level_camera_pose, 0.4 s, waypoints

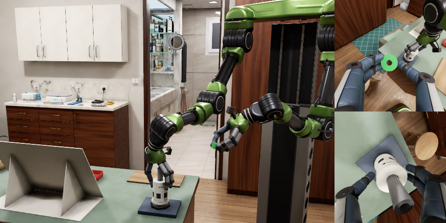R -25 496 1115, 17 97 -14, 72 -22 -66, 67, tips 0 -43 146, 12 42 146, -12 41 147. L 182 318 1053, -71 62 -35, -44 0 90, 24, tips 0 20 144, 12 -20 146, -12 -20 146. Base. Camera 1399, 0 18 98, 100 -1 0
R494624529517597486572478434067t500500500i500500500m500500500 L545580513429562465456500590024t500500500i500500500m500500500 B500500500

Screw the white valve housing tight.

R494624529521598508592478532067m500501500 L545580513429562465456500590009t500476490i500523491m500525489
